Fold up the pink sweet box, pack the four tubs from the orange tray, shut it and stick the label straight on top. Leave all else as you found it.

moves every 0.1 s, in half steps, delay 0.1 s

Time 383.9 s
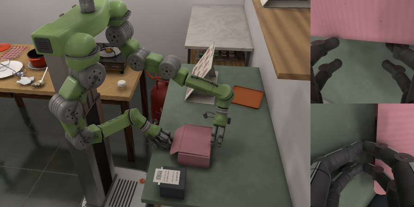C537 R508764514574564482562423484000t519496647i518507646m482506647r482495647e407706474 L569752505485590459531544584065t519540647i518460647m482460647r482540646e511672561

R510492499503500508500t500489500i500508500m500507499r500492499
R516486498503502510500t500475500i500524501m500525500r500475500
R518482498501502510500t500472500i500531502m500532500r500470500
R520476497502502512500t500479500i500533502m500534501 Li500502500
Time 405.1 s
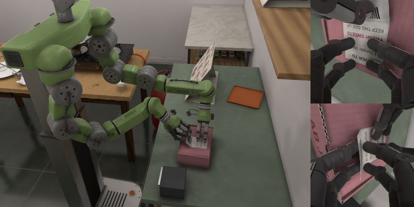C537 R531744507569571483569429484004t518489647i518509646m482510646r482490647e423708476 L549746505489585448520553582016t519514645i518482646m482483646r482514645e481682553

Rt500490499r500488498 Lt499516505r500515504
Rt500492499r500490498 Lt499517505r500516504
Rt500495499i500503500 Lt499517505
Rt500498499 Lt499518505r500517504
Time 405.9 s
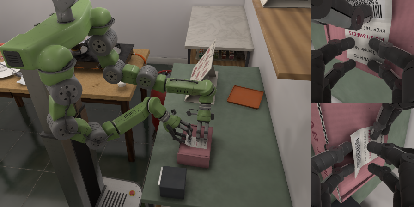C537 R531744507569570483568429484015t518481645i518512644m482513645r482483645e423708476 L549746504488585448520553582018t519516646i518482646m482483646r482517646e482682552

R492494501t500506498i500494499m500494498r500509497 Lr500517504
R486492502t500501500i500501502m500501502r500503499 Lt498518504
R484492504t500500501i500504503m500504503r500501500 Lr500518504
R482492505t500500501i500504503m500504503r500501500
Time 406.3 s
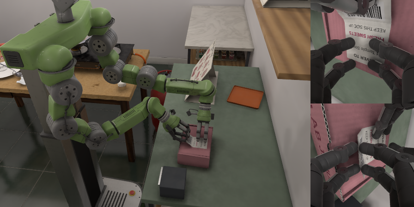C537 R530744507569570483569429484001t519487644i518504642m482506642r482488646e422708476 L549746504488585448520553582019t518517646i518482646m482483646r482517646e482681552

R482494505t500493502i500515504m500513503r500491500
R500500500500500500500m500512503 L500500500500500500500r500518504
Rr500492501
hold
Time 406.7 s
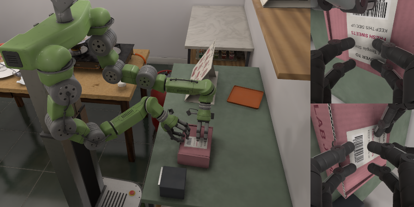C537 R528743507569570484568429484020t519481646i518517646m482517646r482481646e421708476 L549744504489585448520553583026t517523648i518482646m482483646r482524649e482681552

Lt500509502r500510501
Lt500508502r500509501
R498500500 Lt500506502r500508501
R480488505500500502500 Lt500505501r500506501
R453470511501500504500 Lt500504501r500505501
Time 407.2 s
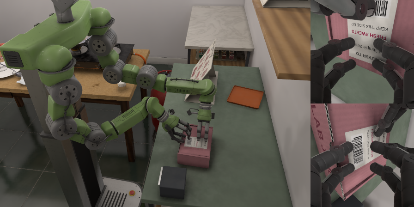C537 R529744507569570484568429484023t519480646i518519646m482520647r482480646e421708476 L549744504489585448520553583025t518523648i518482646m482483646r482524648e482681552

R439462501501500506500 L492514499512500498500t500504501r500504501
R442466478501500508500 L487520494531500493500t500503501r500504501
R452474448501500510500 L484524490545502491500r500504501
R460480419501502510500 L484526488549502491500t501504501r500504501
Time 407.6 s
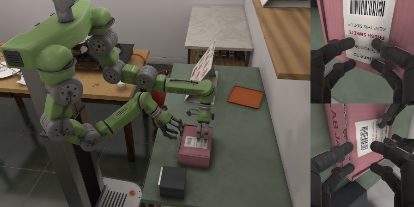C537 R518737507566573485571432483023t519480646i518519646m482520647r482480646e415707472 L549745504491590458521543588022t518520647i518482646m482483646r482521647e481681550

R464484404502502512500 L486526490549500491500r500504502
R466484402504500512500 L487526492549498491500
R466484402501500510500 L487514496536500495500t501504502r500504502
R466484404501502510500 L490494499516500500500t500498500i500504499m500504499r500497500
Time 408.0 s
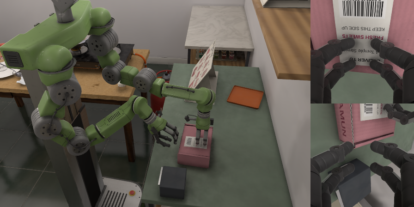C537 R509733488560579486577438482023t519480646i518520646m482520647r482480646e405706466 L549747502500600493523507597022t518519647i518482646m482483646r482520646e480678540

R474488431501502508500 L479488507t500491497i500509497m500509497r500490497
R488494471 L462490514t500497499i500500501m500499500r500497499
L462508514i500497501
L479524507t500503501
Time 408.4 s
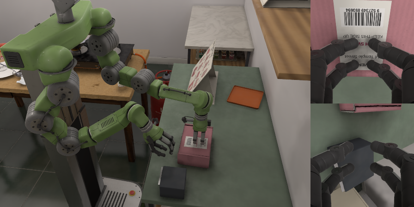C537 R504731473556582488580443481023t519480646i518520646m482520647r482480646e398704465 L544746503500600500523500597012t519515646i518487645m482488645r482515645e476678540

L496524501
Lm500498501
L498506500
L498488500i500498501r500502502
